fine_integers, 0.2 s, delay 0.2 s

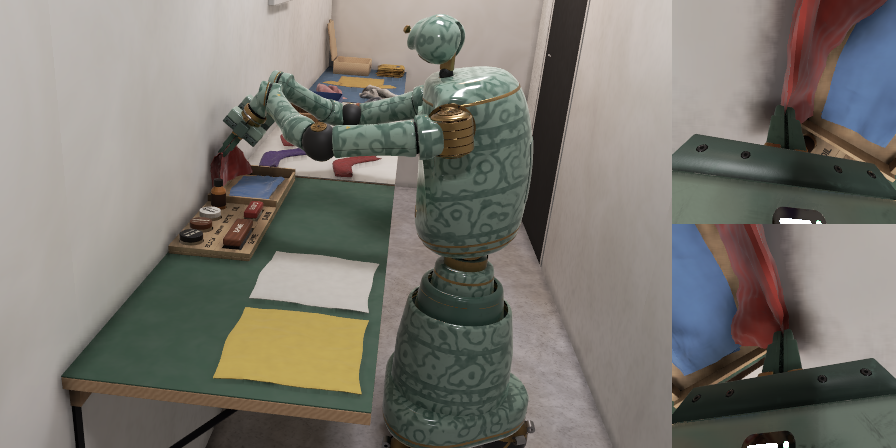R 716 -137 152, 62 1 -79, 79 0 62, 2. L 715 26 148, 61 1 -79, -79 1 -61, 2. Base. Camera 219 1847 674, 8 -93 -36, -99 -11 6
71593,-13687,15213,18361,18470,6470,220,71488,2641,14754,-18367,18416,-6188,214,0,0,0

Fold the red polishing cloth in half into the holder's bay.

71937,-13695,13199,18104,18196,6846,201,71750,2577,12807,-18157,18146,-6615,36,-2,-4,1
